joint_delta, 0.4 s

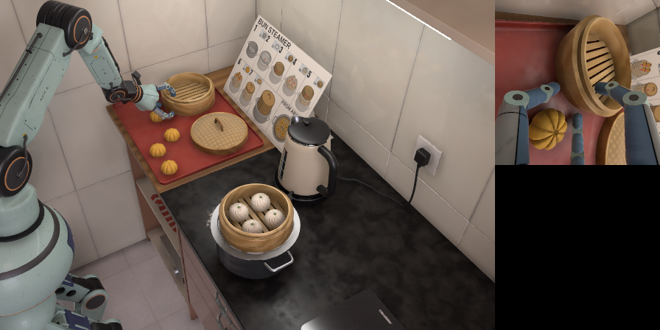R joints -39 49 103 44 -32 34, 534 366 37, 72 18 -67, 54 -76 37, 62, tips 0 -39 147, 33 19 147, -34 20 146. Torso joints 281. Base. Camera 38 -1018 1159, 36 61 -70, 86 -51 0

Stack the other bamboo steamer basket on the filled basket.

R500500500497500502477t500512500i489493500m510494500 B500500500
